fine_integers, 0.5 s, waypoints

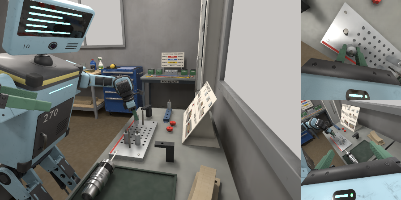R 333 -352 390, 56 71 -43, 79 -62 1, 110. L 443 230 88, 29 9 -95, 30 -95 0, 27. Base. Camera 641 -687 508, -11 94 -32, 99 11 -2
33256,-35217,39003,-20898,-10249,-13212,11000,44320,22954,8770,-30202,-4677,-4728,2718,0,0,0

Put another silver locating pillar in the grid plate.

33253,-35223,39001,-20897,-10248,-13212,11000,44334,22952,7804,-30201,-4678,-4728,20,0,0,0
